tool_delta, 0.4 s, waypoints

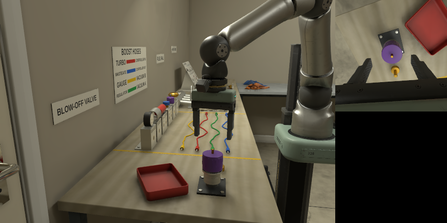R 122 231 707, 0 100 0, -92 0 39, 80. Base. Camera 400, 0 23 97, 100 1 0

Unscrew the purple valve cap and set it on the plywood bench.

R500499518500500575500 B500500500
